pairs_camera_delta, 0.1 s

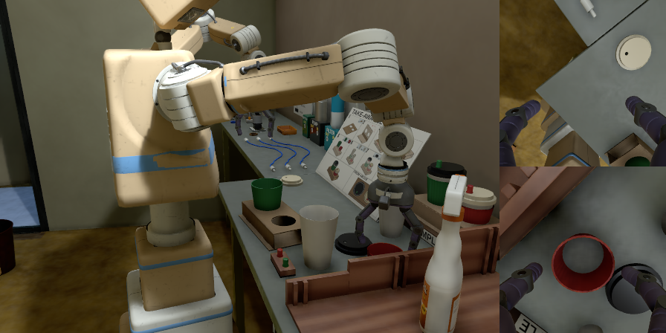R 295 166 879, 2 95 30, -86 -13 48, 87, tips 0 -53 146, 0 51 147. L 17 -115 1376, 2 95 30, 92 10 -37, 94, tips 0 56 146, 0 -55 147. Base. Camera 487, -2 -95 -30

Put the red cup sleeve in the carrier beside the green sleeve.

R: position x=+0 y=+20 z=+6 rotation rx=+0.0 ry=+0.0 rz=-0.1 grip=-17 thumb thumb_x=+0 thumb_y=+12 thumb_z=+0 index index_x=+0 index_y=-11 index_z=+0 | L: grip=+1 thumb thumb_x=+0 thumb_y=+0 thumb_z=+0 index index_x=+0 index_y=+0 index_z=+0
